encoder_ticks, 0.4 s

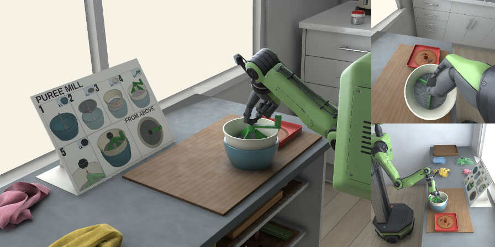R joints 31 28 92 -105 99, 582 -416 150, 43 14 -89, -17 -96 -24, 14, tips 15 26 124, 16 66 125, 7 44 63, -10 42 56. Torso joints 689. Base. Camera -189 808 764, 59 -70 -40, -78 -62 -5
2403,2370,3092,848,3180,14,15,26,124,16,66,125,7,44,63,-10,42,56,689,0,0,2048

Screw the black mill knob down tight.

2396,2368,3102,854,3203,0,18,45,119,18,48,119,7,44,63,-10,42,57,689,0,0,2048
